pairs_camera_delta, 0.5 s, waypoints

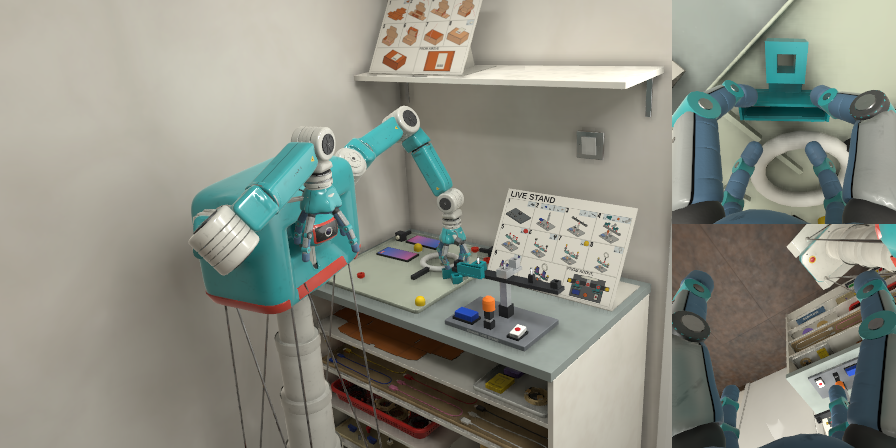R -22 40 1392, 11 93 34, 53 -34 78, 126, tips 0 -73 123, 72 0 123, 0 72 123, -72 0 123. L 389 126 2194, 11 94 32, -67 31 -67, 59, tips 0 36 123, 36 0 123, 0 -36 123, -36 0 123. Base. Camera 961, -11 -93 -34

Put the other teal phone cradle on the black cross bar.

R: position x=+0 y=+0 z=+0 | L: position x=+2 y=+20 z=+7 rotation rx=+1.0 ry=+1.2 rz=+0.4 grip=+1 thumb thumb_x=+0 thumb_y=+0 thumb_z=+0 index index_x=+1 index_y=+0 index_z=+0 middle middle_x=+0 middle_y=+0 middle_z=+0 ring ring_x=+0 ring_y=+0 ring_z=+0 | base forward=+0 left=+0 turn_left=+0.0
